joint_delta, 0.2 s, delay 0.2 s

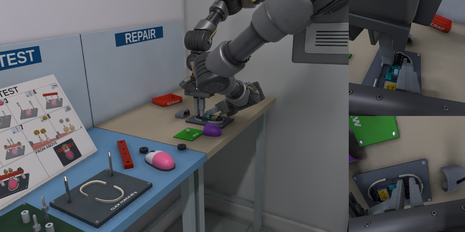R joints 89 7 -127 88 -52 0 -92, 508 -103 39, 0 0 -100, 99 -12 0, 11. L joints 55 -13 -126 79 27 -87 -86, 481 -138 32, 87 -11 -48, -12 -99 0, 0. Torso joints 803. Base. Camera 5 1054 474, 45 -83 -33, -89 -46 -5

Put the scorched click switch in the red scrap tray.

R508502504502495508500489 L485508518489488517490501 T499 B500500500
